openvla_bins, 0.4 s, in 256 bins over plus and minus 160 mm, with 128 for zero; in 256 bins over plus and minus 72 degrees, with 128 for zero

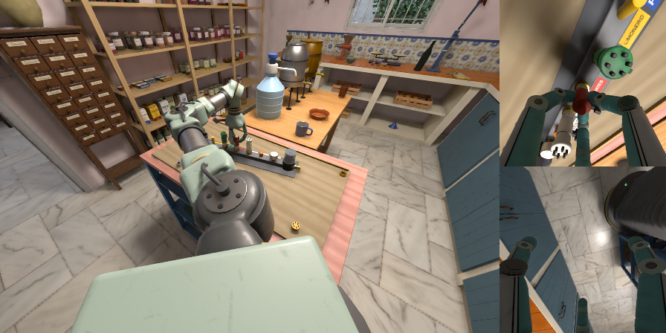R 437 493 -76, 0 73 68, -18 -67 72, 142, tips 0 -82 147, 71 41 147, -71 41 147. L -67 -130 840, 0 73 69, -56 -57 60, 20, tips 0 17 145, 17 -10 144, -16 -8 144. Base. Head 80 43. Camera 577, 0 -73 -68

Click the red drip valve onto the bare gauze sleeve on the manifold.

128 126 129 128 128 128 255 128 128 128 128 128 128 128 128 128 128 122 125 128 128 128 47 128 128 128 128 128 128 128 128 128 128 128 128 128 128
